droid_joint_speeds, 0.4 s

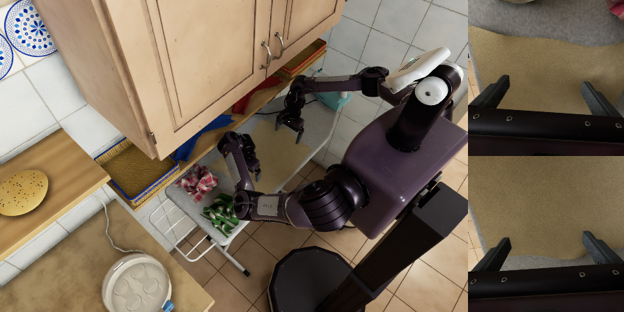R joints 65 29 -90 59 -66 -8 19, 547 -198 934, -1 9 -100, 99 14 0, 110. L joints 38 13 -41 62 -80 -53 26, 511 83 934, 1 -9 -100, 99 14 0, 110. Torso joints 941. Base. Camera -73 606 2140, 46 -36 -81, -63 -78 -2

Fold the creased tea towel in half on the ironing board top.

[-0.02, -0.15, -0.04, -0.30, 0.07, 0.07, -0.13, 0.00, 0.03, -0.02, -0.06, -0.17, 0.20, 0.06, -0.20, 0.00, 0.000, 0.000, 0.000, 0.000]
